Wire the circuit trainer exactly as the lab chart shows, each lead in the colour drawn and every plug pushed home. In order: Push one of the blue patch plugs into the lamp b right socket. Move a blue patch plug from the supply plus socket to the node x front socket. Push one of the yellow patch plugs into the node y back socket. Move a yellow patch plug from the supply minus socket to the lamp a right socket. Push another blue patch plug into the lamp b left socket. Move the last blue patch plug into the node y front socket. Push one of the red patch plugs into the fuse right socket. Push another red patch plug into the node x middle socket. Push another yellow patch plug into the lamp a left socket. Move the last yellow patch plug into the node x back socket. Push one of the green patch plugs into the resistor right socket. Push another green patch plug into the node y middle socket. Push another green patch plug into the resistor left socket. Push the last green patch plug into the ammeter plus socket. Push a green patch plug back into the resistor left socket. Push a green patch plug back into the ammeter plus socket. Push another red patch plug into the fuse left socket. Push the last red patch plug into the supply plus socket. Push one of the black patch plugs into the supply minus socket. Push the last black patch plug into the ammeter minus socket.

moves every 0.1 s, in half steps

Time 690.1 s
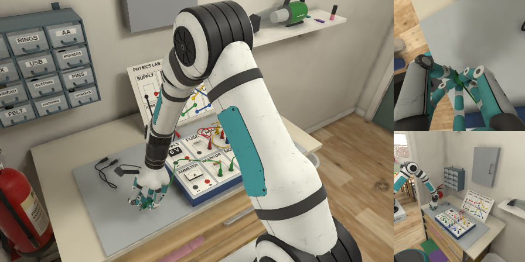C539 R465692393481596478564529571017t500474633i510496639m507509649r492509648l489496640e508546360

hold
Rt500509505i508498500m500501500r501500500l492498500
Rm500501500r501500500
Rt500510505m499500500r501500500
Rt500507504i509497503m500499500r499500500l491497503
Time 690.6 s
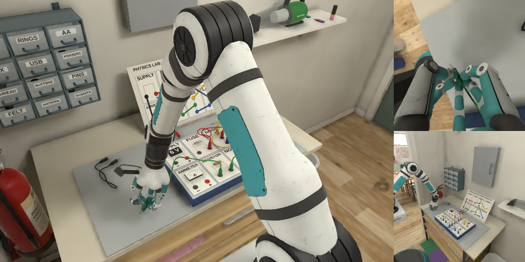C539 R465692393481596478564529571012t500482638i517495639m508509649r493509649l482495640e508546360

Rt500501506i501499504m500499500r500500499l499499503
Rt500495507i496501502r500500499l504501502
Ri493502501r501500500l507502501
Ri496501502r500500501l505502501
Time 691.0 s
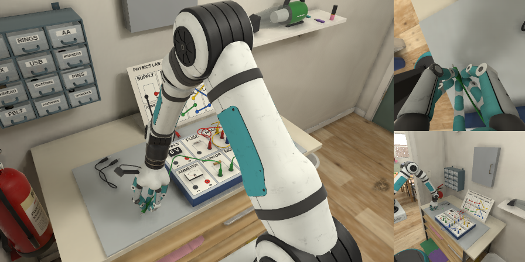C539 R465692393481596478564529571013t500481646i516495642m508509649r492509648l483494643e508546360

Rt500499501i499500503l501500502
Ri502499503l499500503
Ri502500502l498499503
hold
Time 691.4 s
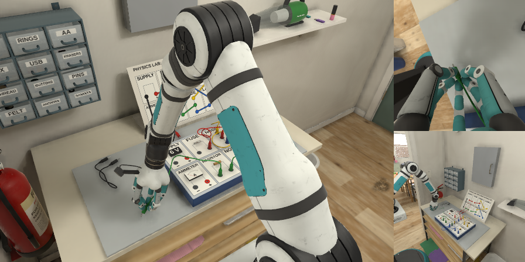C539 R465692393481596478564529571014t500480647i517494646m508509649r492509649l483495646e508546360

Ri501500501
Rt500509500i492502500m496496496r504496496l508503500
Rt500512500
Rt500513499m496497497r504496497
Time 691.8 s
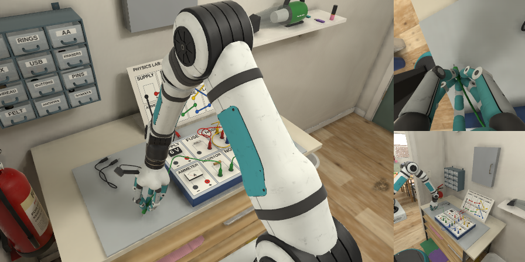C539 R465692393481596478564529571006t500485647i513495647m506507647r494508647l486496647e508546360

Rt500514497i493503498m496497497r504496497l508503498
Rt500516495r504495497
Rt500519491i494502498r506492495l509502496
Rt500521487m497492495r507489492l512502494
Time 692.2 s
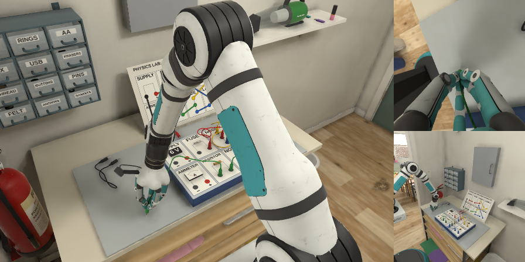C539 R465692393481596478564529571003t500493648i511498647m505510647r495510648l491498647e508546360

Rt500520484m496487493r508485490l515502492
Rt500514487m496484492r506484490l516501491
Rt500510490m497484492r505483490l517500490
Rt500510489i494500497m496483491r503482489l517499490
